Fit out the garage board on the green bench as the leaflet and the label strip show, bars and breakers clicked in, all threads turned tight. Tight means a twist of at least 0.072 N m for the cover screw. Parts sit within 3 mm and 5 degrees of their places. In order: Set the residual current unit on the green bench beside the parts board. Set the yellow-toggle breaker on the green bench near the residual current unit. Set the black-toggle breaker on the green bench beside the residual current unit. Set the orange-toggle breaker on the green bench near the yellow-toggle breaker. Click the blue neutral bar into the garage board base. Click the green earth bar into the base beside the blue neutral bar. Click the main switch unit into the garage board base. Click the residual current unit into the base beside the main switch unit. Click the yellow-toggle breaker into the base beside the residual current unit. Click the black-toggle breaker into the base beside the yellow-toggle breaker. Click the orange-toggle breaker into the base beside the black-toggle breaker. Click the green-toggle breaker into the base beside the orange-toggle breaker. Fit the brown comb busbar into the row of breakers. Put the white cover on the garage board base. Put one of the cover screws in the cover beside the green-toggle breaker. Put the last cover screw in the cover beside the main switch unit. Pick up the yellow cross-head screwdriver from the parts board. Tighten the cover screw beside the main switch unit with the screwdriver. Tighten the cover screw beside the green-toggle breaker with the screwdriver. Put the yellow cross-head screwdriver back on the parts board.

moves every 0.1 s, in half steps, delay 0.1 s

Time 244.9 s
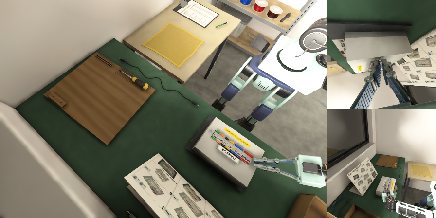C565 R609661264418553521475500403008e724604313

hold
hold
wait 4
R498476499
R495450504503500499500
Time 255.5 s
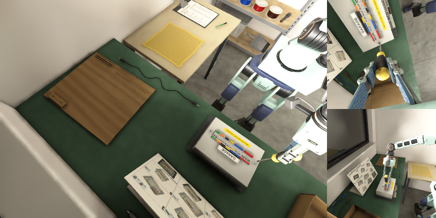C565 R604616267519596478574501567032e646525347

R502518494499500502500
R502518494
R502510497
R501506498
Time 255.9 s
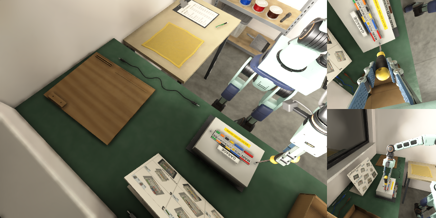C565 R605620266518596478574501567032e645526346

R501506498498502499500
R503506499498512499500
R502506501500524500500
R504508500500540500500e528488508
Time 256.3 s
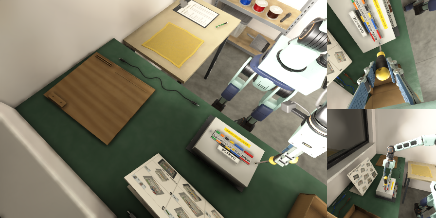C565 R605621266517596476578502562032e646525347

R506510502500558500500
R508510503500582500500
R509510501501600498500
R509508501501604498500
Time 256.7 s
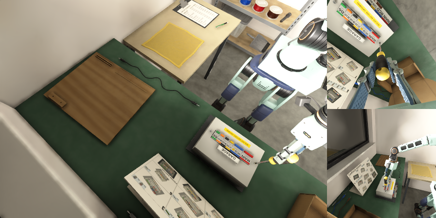C565 R606621267503596471599503517032e656521352

R508508498501602498500
R509508496501602498500
R508508495499602497500
R507508493499604497500e546518454
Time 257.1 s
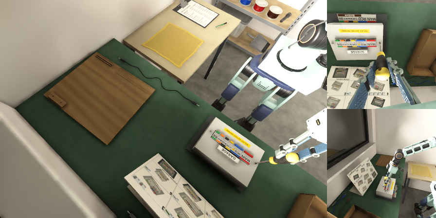C565 R608621266483596475588503452032e663520352

R505508492499608497500e550530437
R506508490498610499500
R504508490498614499500
R500506488498612499500
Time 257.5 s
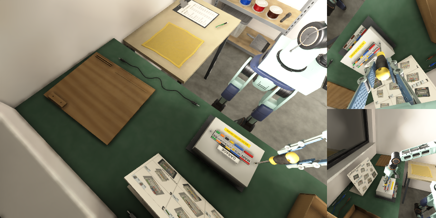C565 R609621264470596497518503402032e675529335

R498506489497612501500
R495506490496612502500
R494506491498610503500
R491506492499610502500
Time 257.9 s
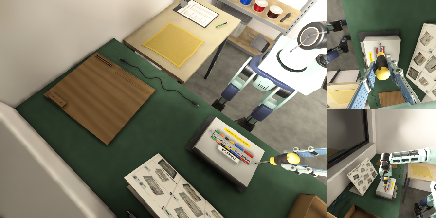C565 R609621262477596517447503415032e675540321

R490506494499612502500
R492506497501598503500
R494504498501578503500
R498500499501546503500
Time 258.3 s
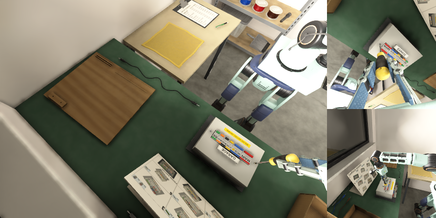C565 R607621261498596529401502484032e662554310

R500494500499512502500
R502488501499482502500
R504486500500456500500
R506490502500432500500e543472518
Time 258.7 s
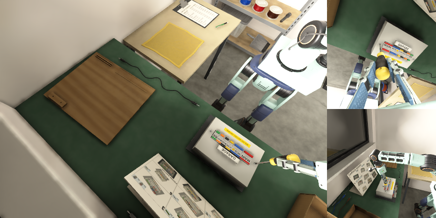C565 R607620261497596529401501487032e664553311

R510490504500408500500e558454532
R509490508500396500500
R506492509500392500500
R506498509501390498500
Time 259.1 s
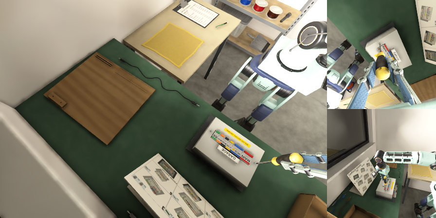C565 R608618262482596522425501434032e673544317

R505498510501392498500
R501498510500392500500
R501500510500392500500
R499500509501392498500
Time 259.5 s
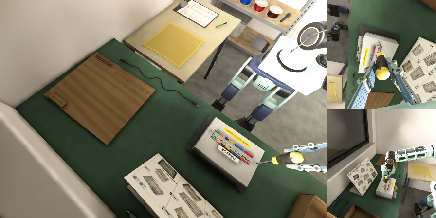C565 R609618264471596502497501400032e675529334

R495500508501392498500
R493498507501394498500
R493498507500398500500
R492498505498402499500
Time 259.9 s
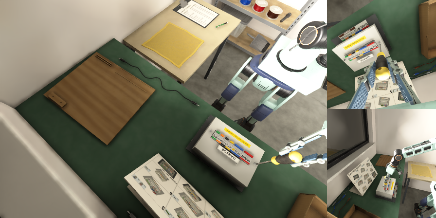C565 R608618266480596479576502435032e665520352

R493500503500400500500
R490500501500400500500
R491500499500396500500e459514479
R489500498500392500500
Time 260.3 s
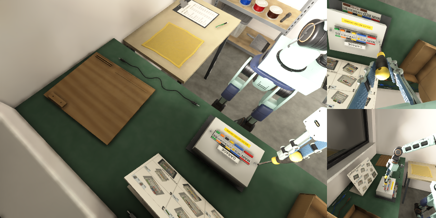C565 R607618267497596471600502495032e658520353

R492500495500392500500
R492500495500392500500
R493500493498390499500
R494500491498392499500
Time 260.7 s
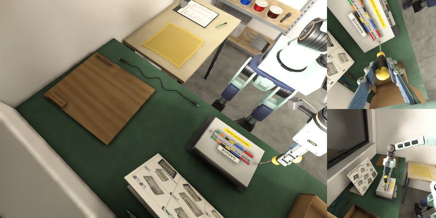C565 R605618266521596480566501575032e643529343

R496500491500390500500
R498500492499398502500
R500500493498416499500
R500500496498442499500
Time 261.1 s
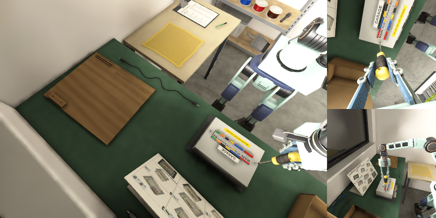C565 R604618264529596499501501600032e636537335

R499500497498470499500
hold
hold
hold
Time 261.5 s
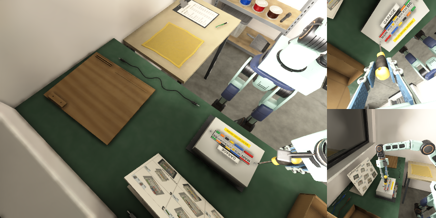C565 R604618263529596506474502597032e633541331

R500506500501500503500
R501510503501500506500e515492498
R501510503501500506500e515492498
R503506502e507496500
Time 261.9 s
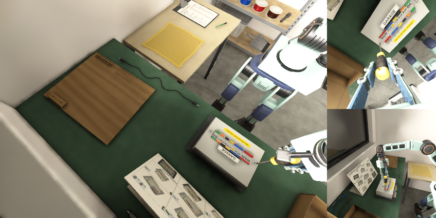C565 R604619264526596506474501597032e635540331

R503506499
R503506499
R502508501500510500500
R501508503500524500500
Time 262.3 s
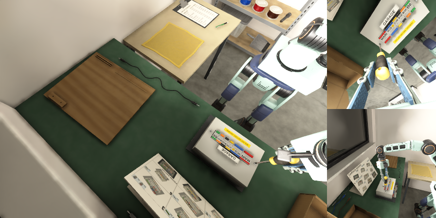C565 R604621263526596506474500597032e635540331

R500506504500544500500
R500508504500562500500
R501508506500584500500
R501508506502606501500
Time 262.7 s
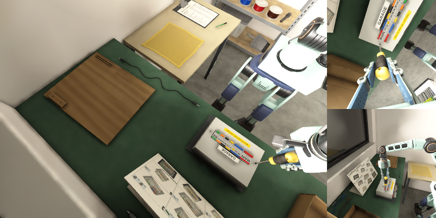C565 R604621265526596495513501599032e639533337

R503508507502616501500
R505508508502618501500e561458539
R506508506502616501500
R507508504502616501500
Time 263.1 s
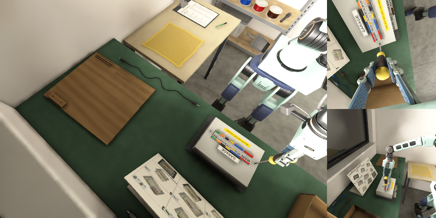C565 R605621267514596476583502556032e651524347

R506508502503614499500
R506510502503610499500
R504510500503606499500
R504510500502606501500
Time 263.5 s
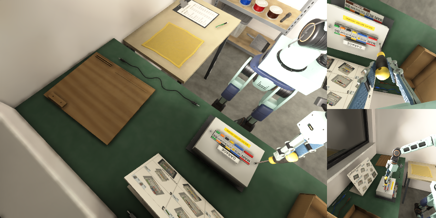C565 R607621267494596473599502485032e659521351

R506510499502608501500e553514465
R505510496503612499500e555524447
R503510495503614499500e552534434
R503508495502618501500e550546422
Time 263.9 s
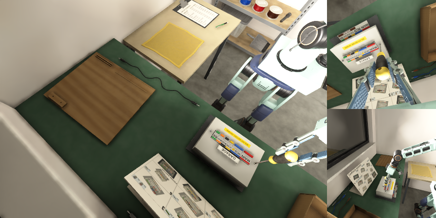C565 R608621266476596487549501413032e672525341

R502508494502618501500
R501508491503618502500
R500508493503618502500
R499506494502618504500
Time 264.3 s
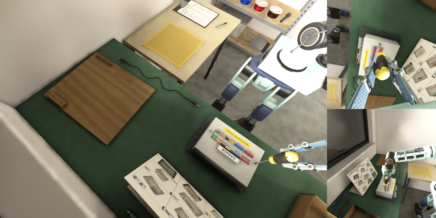C565 R609621264476597510465501406032e677538324

R496506495501618503500
R493506496502618501500
R493506496502606501500
R497506498503586502500
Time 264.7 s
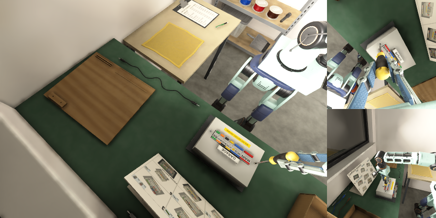C565 R607621263493597525406502467032e668551311

R500502500502552504500
R502496501502516501500
R502490501502482501500
R503486502500458500500
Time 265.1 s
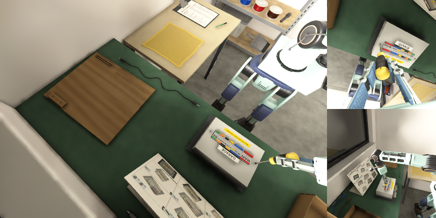C565 R607621262499596527400501495032e665553310

R508488503500434500500e539474518
R507490504500412500500
R506492506500396500500
R506494509501392498500
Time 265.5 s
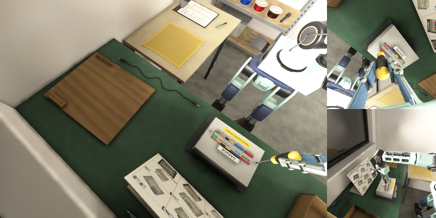C565 R608619263485596522418501443032e675544317

R504496509501392498500
R502498508500392500500
R499500509500390500500
R499500509501392498500
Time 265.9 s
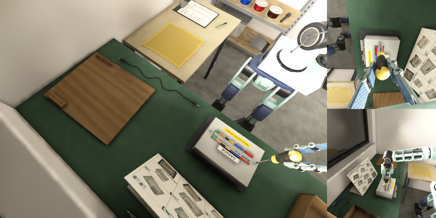C565 R609618265473596505485501401032e677530334

R497500508501394498500
R496498507501392498500
R494498506501394498500e460474551
R492498505501396498500e460484536
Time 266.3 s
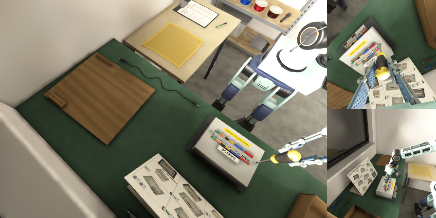C565 R608618266478596485562501421032e668522348

R492500502500396500500e459492524
R492500502500396500500
R493498500501394498500
R492498497501392498500
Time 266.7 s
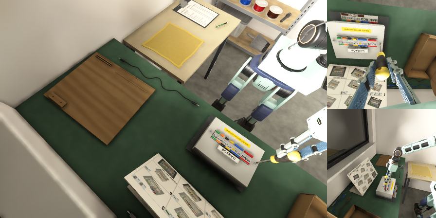C565 R607618267492596475597502476032e662521351

R492500495498390499500
R493502493498390499500
R494500494500390500500
R495500492500390500500
